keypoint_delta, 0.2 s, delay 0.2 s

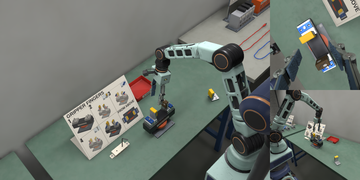R 44 1172 1032, -15 98 -14, -46 5 88, 66. Base. Camera 1426, -4 73 68, 100 6 0

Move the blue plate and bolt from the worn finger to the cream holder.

R567547552509500501476494478
